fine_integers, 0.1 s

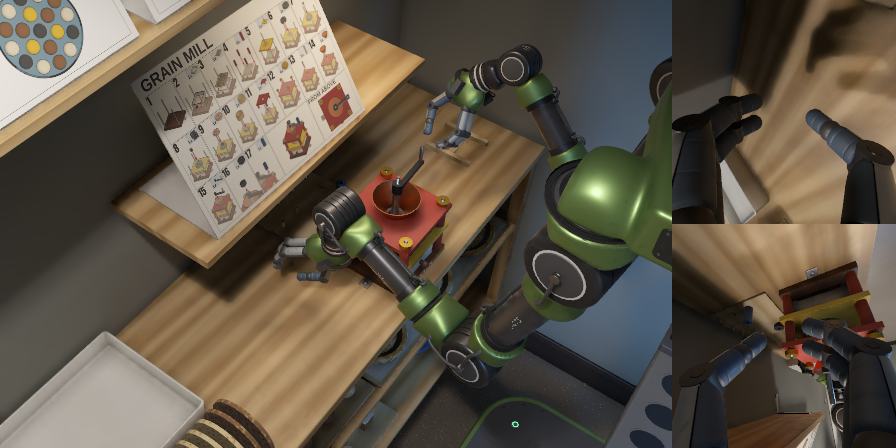R 535 -215 191, 20 56 -81, -94 34 0, 33, tips 0 -26 145, 12 25 146, -12 25 147. L 615 193 84, 65 20 -74, -68 -30 -67, 41, tips 0 30 145, 12 -28 146, -12 -29 146. Base. Camera -57 991 1427, 38 -53 -76, -81 -59 1
53483,-21494,19079,-14796,21169,4861,3344,0,-2572,14546,1152,2485,14637,-1152,2480,14651,61495,19275,8427,-20674,13984,-6098,4116,0,2980,14519,1151,-2839,14643,-1151,-2853,14642,0,0,0

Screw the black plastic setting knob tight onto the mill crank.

53465,-21487,19089,-14797,21184,4819,3360,0,-2578,14542,1152,2523,14630,-1151,2490,14645,62740,18404,8263,-17326,18005,-6537,4148,0,3006,14524,1152,-2915,14649,-1151,-2928,14647,7,-8,-2
